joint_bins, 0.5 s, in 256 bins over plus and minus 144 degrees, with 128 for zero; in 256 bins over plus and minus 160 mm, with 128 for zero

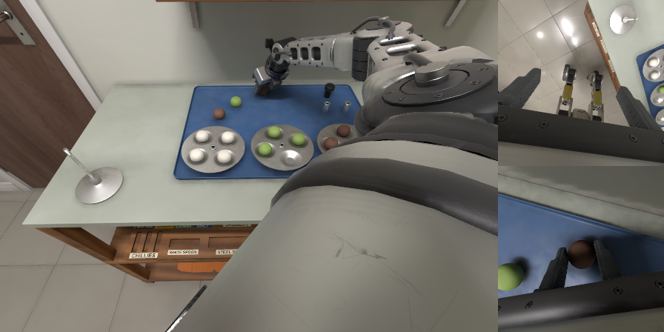R joints 57 71 -77 53 -88 37 2, 501 -644 29, 50 -19 -85, -35 -94 0, 38. L joints 141 16 -122 68 -40 98 -139, 461 108 434, 0 0 -100, 0 -100 0, 110. Torso joints 394. Base. Head -51 52. Camera 87 -58 480, 39 -48 -79, -78 -63 0

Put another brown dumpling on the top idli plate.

129 134 128 136 127 130 129 79 128 128 128 128 128 128 128 255 128 128 128 128 128 128
